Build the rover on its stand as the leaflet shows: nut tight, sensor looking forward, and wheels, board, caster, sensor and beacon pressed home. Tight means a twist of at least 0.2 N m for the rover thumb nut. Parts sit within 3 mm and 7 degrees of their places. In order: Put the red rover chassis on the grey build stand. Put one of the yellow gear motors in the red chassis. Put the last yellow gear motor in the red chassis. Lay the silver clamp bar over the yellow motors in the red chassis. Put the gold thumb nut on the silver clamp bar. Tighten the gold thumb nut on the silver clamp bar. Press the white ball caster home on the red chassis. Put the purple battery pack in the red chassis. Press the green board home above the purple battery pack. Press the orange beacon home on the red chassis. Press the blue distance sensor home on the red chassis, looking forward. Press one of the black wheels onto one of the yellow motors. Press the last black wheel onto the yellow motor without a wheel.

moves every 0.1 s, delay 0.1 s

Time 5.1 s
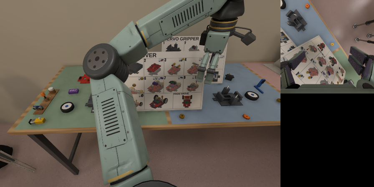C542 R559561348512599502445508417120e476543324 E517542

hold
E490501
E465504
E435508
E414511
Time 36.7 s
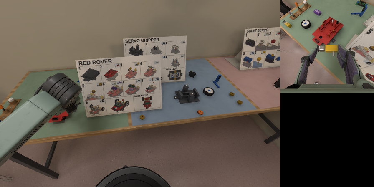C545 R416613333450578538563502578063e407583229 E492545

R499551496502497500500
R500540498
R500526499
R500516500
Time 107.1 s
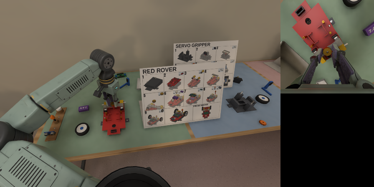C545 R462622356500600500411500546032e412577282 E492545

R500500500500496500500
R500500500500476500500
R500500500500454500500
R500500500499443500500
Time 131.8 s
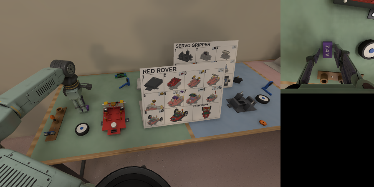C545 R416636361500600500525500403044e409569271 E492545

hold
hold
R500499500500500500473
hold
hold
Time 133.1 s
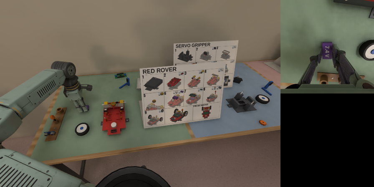C545 R416637361500600500525500403029e409568271 E492545

R500475500
R500478500
R500487500
hold
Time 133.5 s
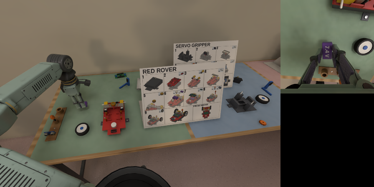C545 R416627361500600500526500403029e410564271 E492545

hold
hold
R502491499502500502500
R505483498506500504500
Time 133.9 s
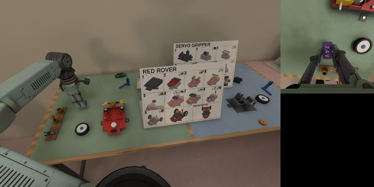C545 R416625361499600501525501403029e410563270 E492545

R512478496513501508500e496489473
R520478493519502512500e496487462
R530480490522502513500e497487459
R538483486520503511500e499490464
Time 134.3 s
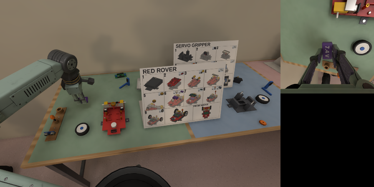C545 R425616358483595526521529407029e409557256 E492545

R545489483513504505500
R549494481504504500500
R552499480496504496500
R550504480490504493500
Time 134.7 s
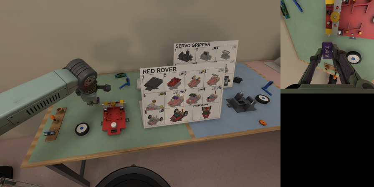C545 R445613350481591536515539409029e409554251 E492545

R546509481482503489500
R538513483476502488500
R528517488477502490500
R519519491482502493500
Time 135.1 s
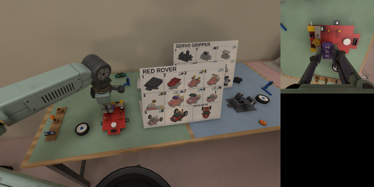C545 R462618343496600509515510402029e411554265 E492545

R510513495490501496500
hold
hold
hold
R499503500503500498500
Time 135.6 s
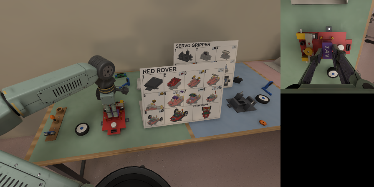C545 R464621342500600500515501401029e411555269 E492545

R499507500507500497500
R498508500509500497500
R499507500508500497500
R500506500505500498500
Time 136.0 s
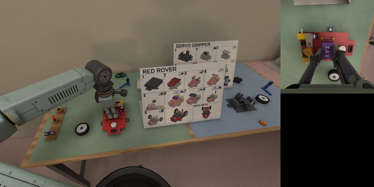C545 R464624342504599510515510402029e409560262 E492545

R500506500
R499504499
hold
R498500498
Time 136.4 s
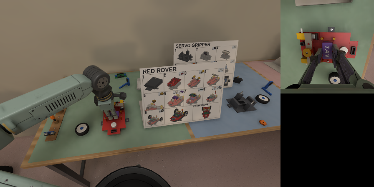C545 R463626342505599513515512402029e408561260 E492545

R498500497498500500500
R500502499492500503500
R500504503487500506500
R501506503490500505500
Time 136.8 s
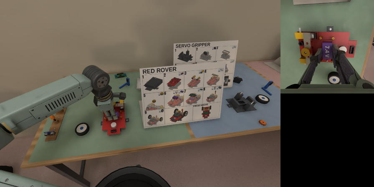C545 R463627342502600506514505401029e410559267 E492545

R500505502
R500502501
hold
hold
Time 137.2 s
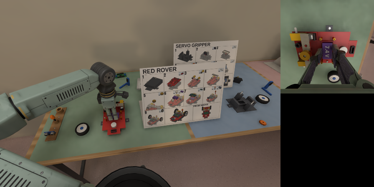C545 R464628342500600500514500401029e411559270 E492545

R500501500500500500514
R500501500500500500509
hold
hold
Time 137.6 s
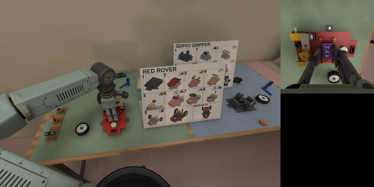C545 R463629342500600500514500401038e411559270 E492545

R500494500
R500484500
R500470500502500501500
R500458501506500502500
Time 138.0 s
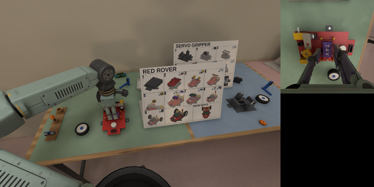C545 R464622342499600501514501401038e411555269 E492545

R500455501513500504500
R500463501522500507500
R499476502525500508500
R499487502523500507500
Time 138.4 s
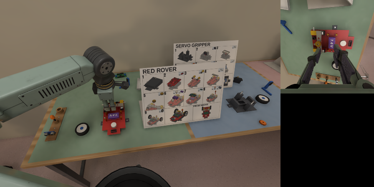C545 R463606343490595529513530406038e411548256 E492545

R500495502515500504500
R501499501507500502500
R500500500
hold
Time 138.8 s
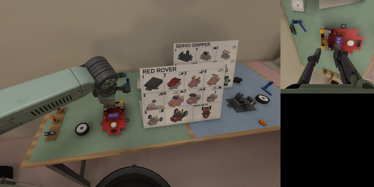C545 R463605343486590542511543411038e411548251 E492545

hold
B505499500
B517496500
B532491500
B543488501
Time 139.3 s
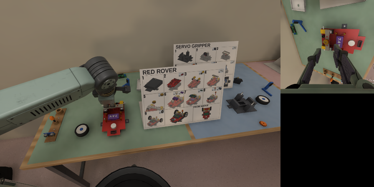C545 R463604344486590542512543411038e411549254 E492545

B548487501
B544488501
B532491500
B515496500
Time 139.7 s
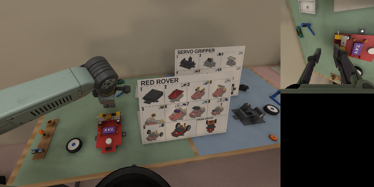C545 R463605343486590541512543410038e411548252 E492545

hold
hold
hold
hold
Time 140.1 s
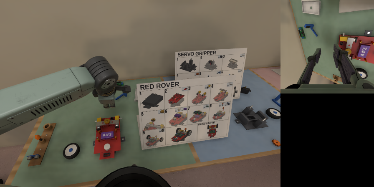C545 R463605344486590541512543411038e411548251 E492545

hold
hold
R499498516499499499518
R497497534
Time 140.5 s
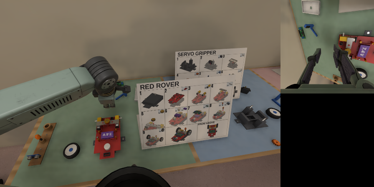C545 R463605344486590541512543410038e411548254 E492545

R496499550502498499500
R495502557505498498500
R495505561506498498500
R495507562506497499500
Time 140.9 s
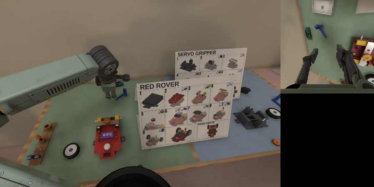C545 R461605366487589543515545412056e413550271 E492545

R495509563506497499500
R495512562504498498500
R495516560498498497500
R495519554491497496500
